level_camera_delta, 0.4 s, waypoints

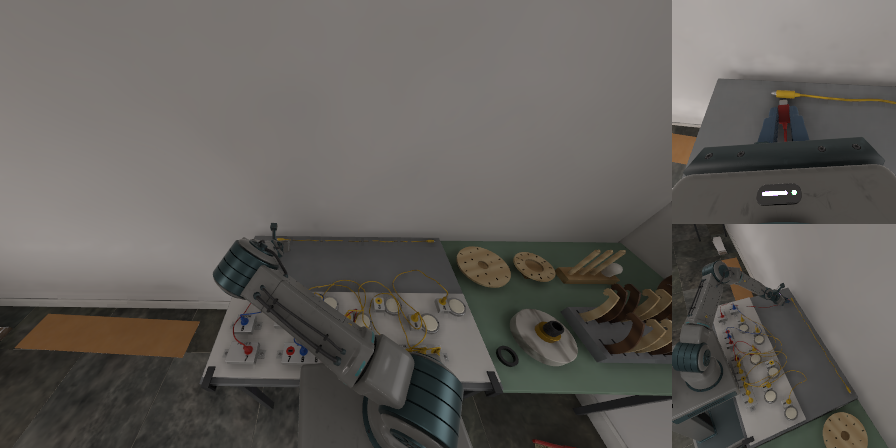R -258 769 666, -12 67 73, 99 2 15, 16. Base. Camera 785, 0 69 72, 100 0 0

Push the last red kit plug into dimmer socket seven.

R514391457469502497484 B500500500
